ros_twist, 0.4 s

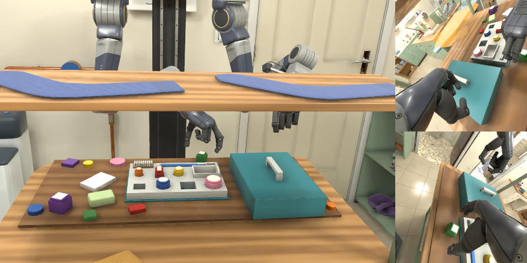R 373 92 74, 0 0 -100, 41 91 0, 86, tips 15 -4 124, 23 97 126, 6 97 125, -10 40 65, -22 39 59. L 454 310 151, 0 0 -100, -82 58 0, 11, tips 18 -28 107, 17 -66 108, 6 -44 74, -10 -40 66, -21 -39 60. Base. Camera 1468 -67 541, -93 12 -35, 11 99 4

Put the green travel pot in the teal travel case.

right_twist: {linear: {x: 0.001, y: 0.000, z: -0.002}, angular: {x: 0.00, y: 0.00, z: -0.01}}
right_gripper: {position: 0.070}
right_thumb: {thumb_x: 0.000, thumb_y: 0.031, thumb_z: 0.000}
right_index: {index_x: 0.000, index_y: -0.025, index_z: 0.000}
right_middle: {middle_x: 0.000, middle_y: -0.032, middle_z: 0.000}
right_ring: {ring_x: 0.000, ring_y: 0.000, ring_z: 0.000}
right_little: {little_x: 0.000, little_y: 0.000, little_z: 0.000}
left_twist: {linear: {x: 0.000, y: 0.000, z: 0.000}, angular: {x: 0.00, y: 0.00, z: 0.00}}
left_gripper: {position: 0.012}
left_thumb: {thumb_x: 0.000, thumb_y: 0.000, thumb_z: 0.000}
left_index: {index_x: 0.000, index_y: 0.000, index_z: 0.000}
left_middle: {middle_x: 0.000, middle_y: 0.000, middle_z: 0.000}
left_ring: {ring_x: 0.000, ring_y: 0.000, ring_z: 0.000}
left_little: {little_x: 0.000, little_y: 0.000, little_z: 0.000}
cmd_vel: {linear: {x: 0.000, y: 0.000}, angular: {z: 0.000}}
